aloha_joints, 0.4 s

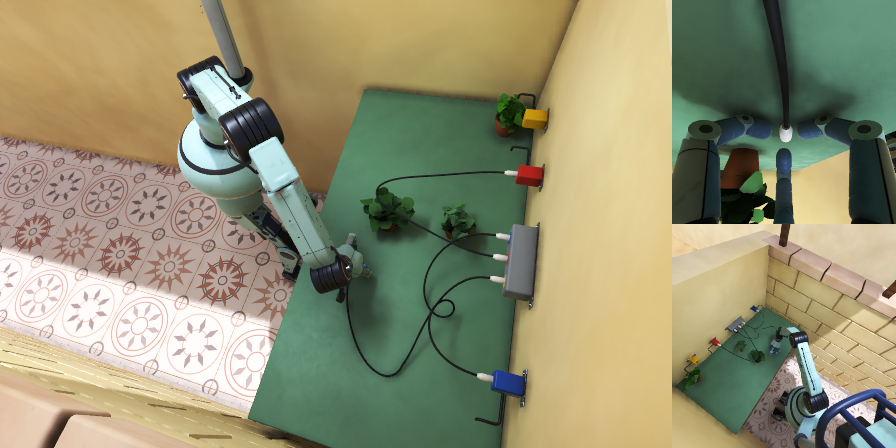R joints 41 61 78 -152 -65 -34, 425 -259 8, -4 54 -84, -89 36 27, 32, tips 0 -23 132, 21 13 132, -21 12 132. Torso joints 314. Base. Camera 655 -669 1043, -26 42 -87, 95 28 -15
[0.716, 1.060, 1.365, -2.649, -1.140, -0.591, 0.22, 0.000, -0.023, 0.132, 0.021, 0.013, 0.132, -0.021, 0.012, 0.132, 0.314, 0.000, 0.000, 0.000]

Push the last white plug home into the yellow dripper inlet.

[0.718, 1.070, 1.356, -2.651, -1.146, -0.586, 0.15, 0.000, -0.018, 0.132, 0.017, 0.009, 0.132, -0.017, 0.010, 0.132, 0.314, 0.000, 0.000, 0.000]
